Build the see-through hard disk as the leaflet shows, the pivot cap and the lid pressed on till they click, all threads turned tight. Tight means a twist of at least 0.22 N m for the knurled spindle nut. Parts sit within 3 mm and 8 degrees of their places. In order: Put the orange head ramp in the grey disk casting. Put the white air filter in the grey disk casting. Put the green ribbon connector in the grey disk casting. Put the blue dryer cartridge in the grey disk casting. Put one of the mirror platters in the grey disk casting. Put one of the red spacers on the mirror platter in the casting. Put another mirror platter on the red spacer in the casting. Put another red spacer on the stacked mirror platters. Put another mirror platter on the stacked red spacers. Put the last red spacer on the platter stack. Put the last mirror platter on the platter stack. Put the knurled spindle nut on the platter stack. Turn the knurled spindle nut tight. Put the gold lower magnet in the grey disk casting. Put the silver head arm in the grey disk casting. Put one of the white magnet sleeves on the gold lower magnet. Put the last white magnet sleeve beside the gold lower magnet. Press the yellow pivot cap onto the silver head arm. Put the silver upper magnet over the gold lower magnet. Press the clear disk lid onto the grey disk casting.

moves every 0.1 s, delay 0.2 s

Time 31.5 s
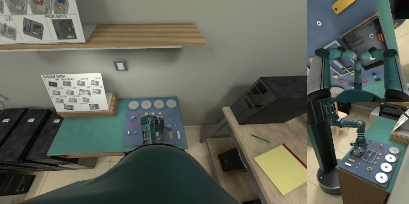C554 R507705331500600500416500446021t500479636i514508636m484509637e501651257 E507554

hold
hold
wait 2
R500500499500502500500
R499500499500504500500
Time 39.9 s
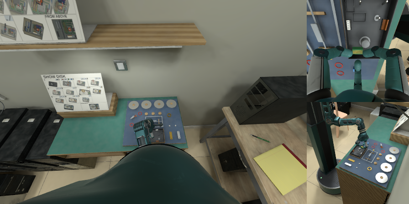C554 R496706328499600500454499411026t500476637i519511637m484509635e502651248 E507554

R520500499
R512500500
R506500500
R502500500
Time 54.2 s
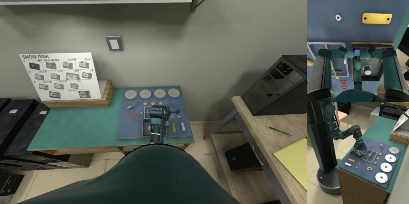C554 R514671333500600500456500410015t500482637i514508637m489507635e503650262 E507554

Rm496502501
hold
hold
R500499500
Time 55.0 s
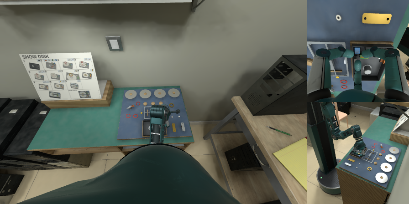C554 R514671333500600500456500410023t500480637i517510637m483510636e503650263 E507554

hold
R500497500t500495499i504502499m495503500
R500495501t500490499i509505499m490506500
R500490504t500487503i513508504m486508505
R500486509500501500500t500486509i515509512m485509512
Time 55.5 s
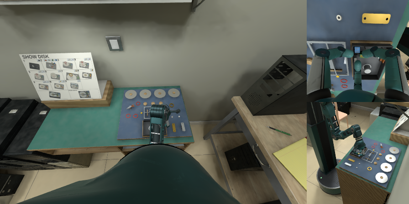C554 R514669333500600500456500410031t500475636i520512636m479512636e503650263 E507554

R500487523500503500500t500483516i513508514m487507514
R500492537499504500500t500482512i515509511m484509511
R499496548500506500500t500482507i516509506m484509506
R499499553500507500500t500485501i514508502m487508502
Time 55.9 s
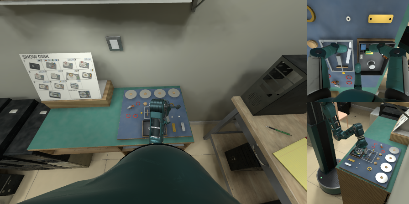C554 R514665343500600500453500412073t500455651i538522650m461522651e504647275 E507554

R499500555500507500500t500491500
R499499555501507500500i504502500
R500499554502507500500
R500500553501507500500
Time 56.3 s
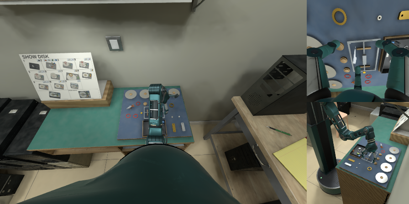C554 R514664365500600499444499417102t500441653i551530652m449530653e503637293 E507554

R499500551501506500500
R499500548501506500500
R499502540502505500500
R500503532502504499500
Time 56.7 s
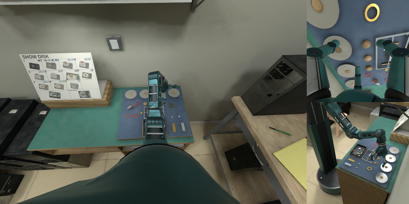C554 R514664387500600498437499423103t500440653i552530653m448530653e503623310 E507554

R500504523501503499500
R500504516501502500500
R499503509
R500501504
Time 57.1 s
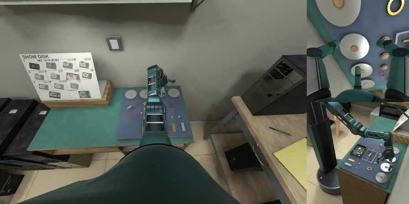C554 R514666397500600499433500426103t500440653i552530653m448530653e502611319 E507554

hold
R500500500
hold
hold
hold
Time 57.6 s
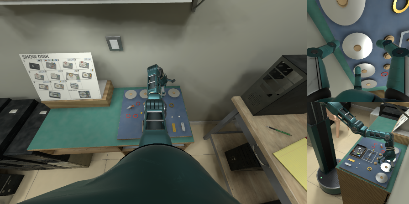C554 R513666398500600500433500426103t500440653i552530653m448530653e502610319 E507554

R501502500
R501505500
R501510500
R501514500
R500515500
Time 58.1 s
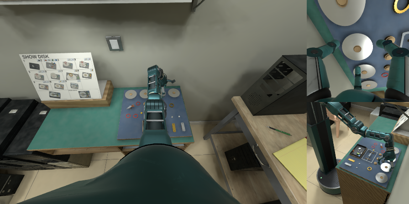C554 R514669399500600500433500426103t500440653i552530653m448530653e502610319 E507554

R500512500
R500507500
R500504500
hold
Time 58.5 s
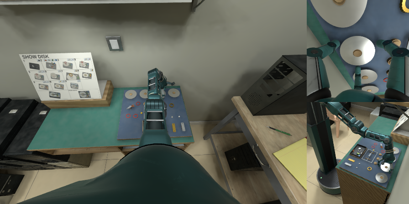C554 R514674398500600500433500426103t500440653i552530653m448530653e502610320 E507554

hold
Rt500504500i498499500m502499500
Rt500506500i496498500m504498500
hold
Ri496498500m504497500
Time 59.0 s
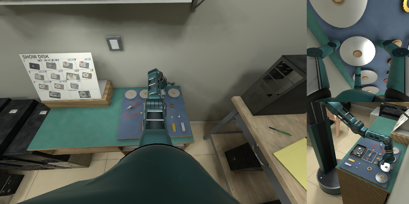C554 R514674399500600500433500426100t500444653i551530653m449530652e502609320 E507554

Rt500496500i496497500m505497500
hold
Ri496497500m505497500
Ri496497500m505497500
Ri495497500
Rt500504500i496498500
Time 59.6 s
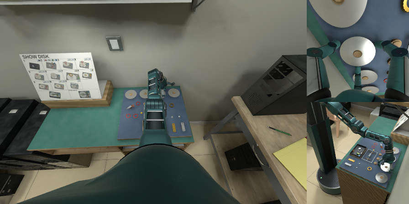C554 R514674399500600500433500426095t500441653i547527652m453527652e502609320 E507554

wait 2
Rt500502500i497498500m504498500
Rt500502500i496498500
hold
R500499500m504498500
R500496500
R500488498t500502500m504498500
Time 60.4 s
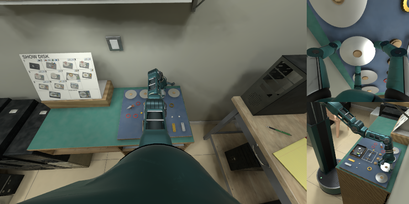C554 R514674399500600500433500426091t500444653i546526652m454527652e502610320 E507554

R498481493
R495481481500498500500
R493485467500497500500
R490491455500496500500
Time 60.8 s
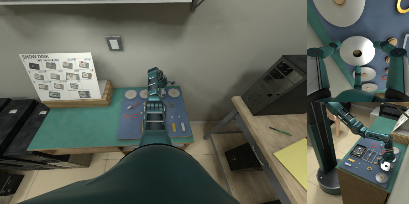C554 R513668396500600500433500426091t500444653i546526652m455526652e502616316 E507554

R488496449499495500500
R488500446499494500500
R488501445499494500500
R488501445499495500500
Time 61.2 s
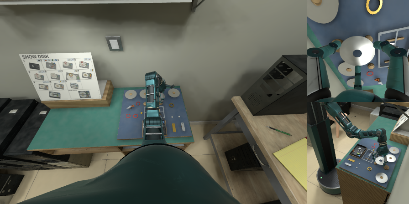C554 R509665378500600501438501421091t500444653i546526652m455526652e500633299 E507554

R487501446498495500500
R487501446498494500500
R488501446499494500500
R488501448499495500500
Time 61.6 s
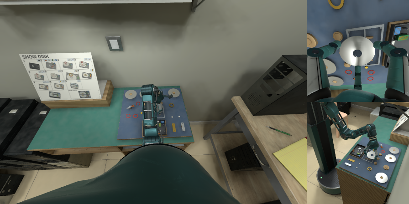C554 R504665354500600501445501417091t500444653i546526652m455526652e499644281 E507554

R489501452499496500500
R491500460499496500500
R493500468498497500500
R495501477498498501500
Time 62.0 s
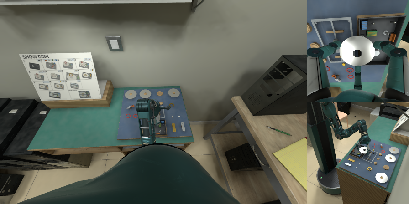C554 R499665333501600501451502413091t500444653i546526652m455526652e499649265 E507554

R496501484499498501500
R497500491
R499500496
R500500499
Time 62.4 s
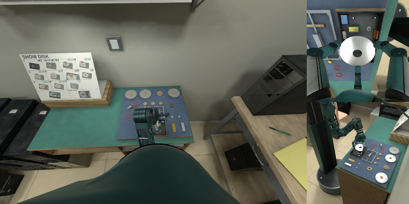C554 R497665324500600500454500411091t500444653i546526652m455526652e500650259 E507554

hold
R500500500
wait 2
R499501500
R499503500
R500504499
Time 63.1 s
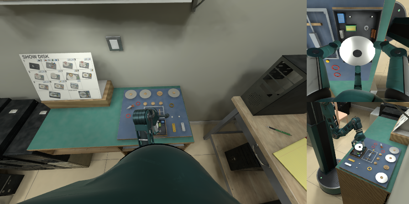C554 R497665323500600500454500411091t500444653i546526652m455526652e500650259 E507554

R500505499
R500504500
hold
R500501500
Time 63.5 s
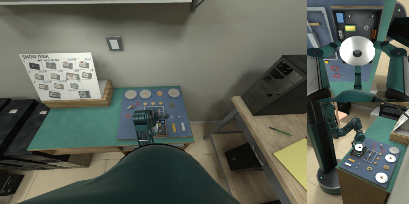C554 R496667323500600500454500411091t500444653i546526652m455526652e500651257 E507554

hold
hold
hold
Rt500501500i499499500m502499500
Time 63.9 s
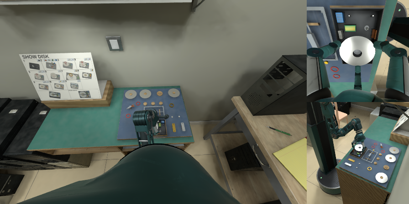C554 R496667323500600500454500411091t500444653i546526652m455526652e500651257 E507554

Rt500499500i499500500m500500501
Ri501501500m499501500
Rt500498500i502501500m499501500
Rt500498500i503501500m498501499
Rt500497500i503502500m497502500
Rt500492500i509505500m491505500
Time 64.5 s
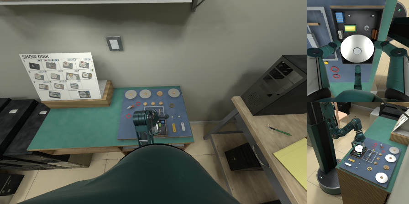C554 R496667323500600500454500411094t500442653i547527652m453527653e500651257 E507554

Rt500488500i512507500m488507500
Rt500491500
hold
hold
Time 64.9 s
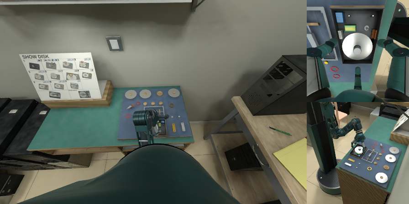C554 R496667323500600500454500411118t500431653i558533653m442533653e500651257 E507554

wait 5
R500499500t500507500i495497500m505497500
R500498500t500513500i490494500m510494500
R500496500i490494500m511494500
R500495500t500507499i490494500m511494500
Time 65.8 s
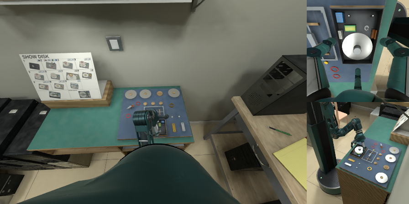C554 R496667323500600500454500411116t500434653i557533652m443533652e500651258 E507554

R500496500t500503499i490494500m511494500
R499497501t500503500i490494500m511494500
R493499504500501500500t500506500i490494496m510494495
R485500509500503500500t500508500i490494491m510494490
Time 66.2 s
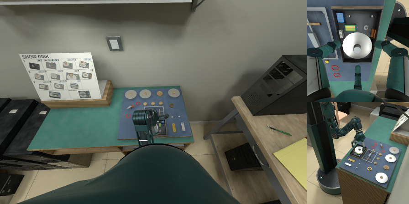C554 R496665323500600500454500411089t500444652i545526652m456525652e500651259 E507554

R473500516500505499500t500510499i490494487m511494485
R461500523500507500500t500512494i489494488m510494489
R454500527500508500500t500512490i491495493m505497494
R453500528500509500500t500511487i496498497m503498498
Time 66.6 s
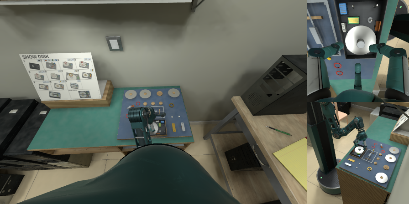C554 R488665328501600500450500414061t500454652i531518642m470517640e494649266 E507554

R455500527500508500500t500511490i498499499m503498499
R458501525501507501500t500508496i498499499m502499499
R464506521501506501500t500498505i496498499m503498499
R471511517500506500500t500493505i499499500m501500500
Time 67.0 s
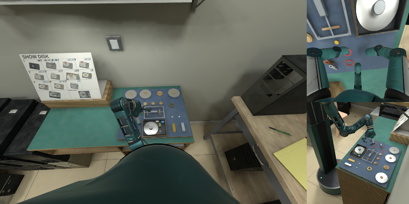C554 R469666340501600499439500420042t500469638i525514637m475514637e484643279 E507554

R479513512500504500500t500499497
R486512508501502501500t500504494
R493508504501501501500t500506495
R497504502
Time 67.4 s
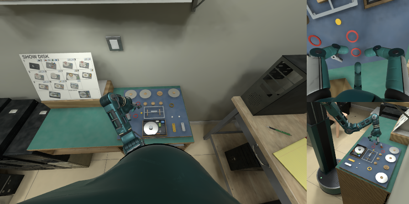C554 R457670346501600499434500425041t500467640i523513637m476514636e478639283 E507554

R499502501t500503500
hold
Rt500501500
hold
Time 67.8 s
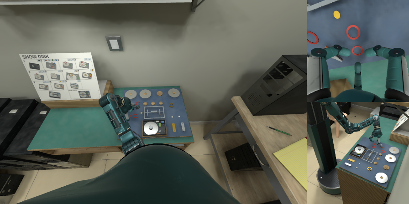C554 R456672347500600500433500425038t500472637i523514637m476514636e478639283 E507554

hold
R500501500
R500504500
R500509500
R500512500500501500500
R500512500
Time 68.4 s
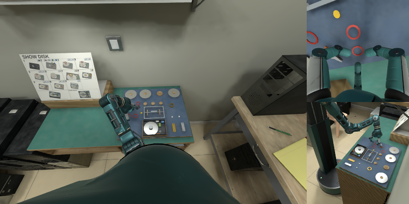C554 R456673347500600500433500425038t500473637i523514637m476514636e478639283 E507554

R500510499
R500506500
R500503500
hold
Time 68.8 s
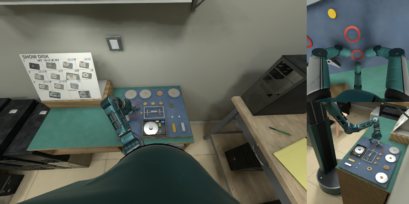C554 R456678347500600500433500426038t500473637i523514637m476514636e479640282 E507554

hold
Rt500505500i496497500m504498500
hold
Rm504498500
Rt500503500i496497500m504498500
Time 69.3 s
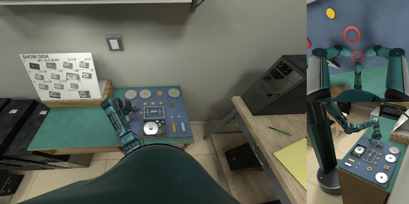C554 R456678347500600500433500426034t500475637i522513637m478513636e479640282 E507554

Rt500503500i496498500m504498500
Rt500503500m504498500
Rt500500498i498499498m502499498
Ri497498498m503498498
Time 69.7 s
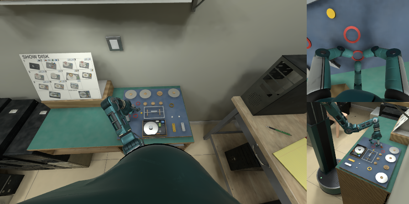C554 R456678347500600500433500426028t500478637i519511637m481511637e479640282 E507554

R500500500
R500497500
R504491498t500501500
R510483495
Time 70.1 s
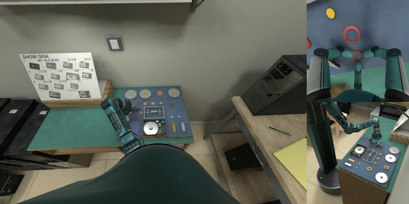C554 R456678347500600500433500426028t500477636i519511637m481511637e479640282 E507554

R521481488
R534485480
R544491474
R548496472
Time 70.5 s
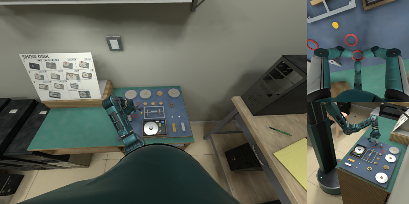C554 R464671342500600501433500426028t500477636i519511637m481511637e483643278 E507554

R547499473
R544500474m502498498
R539500477
R532501481
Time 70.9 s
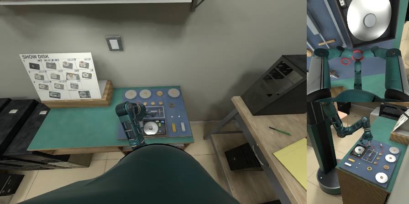C554 R484670331500600501433500426028t500477636i519511637m481511637e494649267 E507554

R525500485
R518500490i498498498m502498499
R511500494i498498498m502498499
R505500497i498498498m502498499
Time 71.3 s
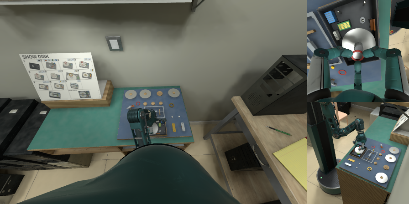C554 R495670324500600500433500426028t500477636i519511637m481511636e498650259 E507554

R502500499i498498499m502498499
Ri498498499m502498499
Ri498498499m502498499
Ri498498498
Ri498497498
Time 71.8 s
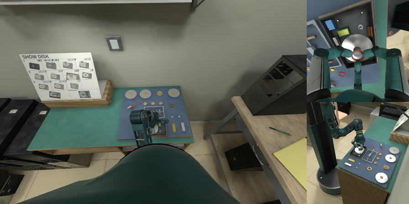C554 R497670323500600500433500426028t500477636i519511636m481511636e499651258 E507554

Ri498497498m502498498
Ri498497499
Ri498498499
Ri498497499m502498499
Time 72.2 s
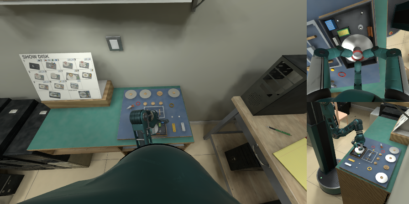C554 R497670323500600500433500426028t500477636i519511636m481511636e499651258 E507554

Ri498497499m502498499
R500501500i498497499m502498499
R500503500i498497498m502498499
R500506500i498497498m502498499
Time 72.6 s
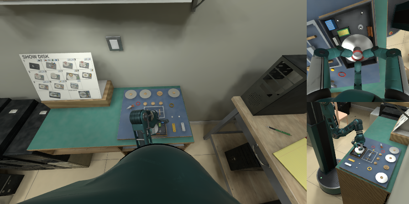C554 R497670323500600500433500426028t500477636i519511637m481511636e499651258 E507554

R500507500i498497498m502498499
R500506500i498498498m502498498
R500504500i498498498m502498498
R500502500i498498499m502498499
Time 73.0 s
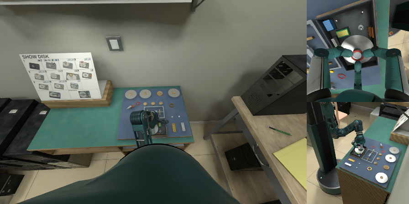C554 R497672323500600500433500426028t500477636i519511636m481511636e499651257 E507554

R500501500i498498499m502498499
Ri498498499m501498499
Ri498498499m502498499
Ri498498499m502498499
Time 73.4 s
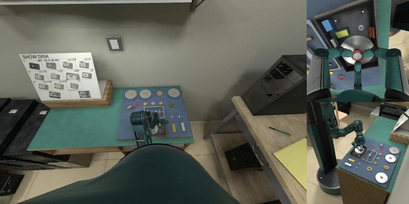C554 R497673323500600500433500426028t500477636i519511636m481511636e500651257 E507554

Ri498498499m502498499
Ri499499499m501499499
Rt500501500i500500499m500500499
Rt500499500i501501500m499501500
Rt500498500i502501500m498501500
Rt500497500i503502501m497502501
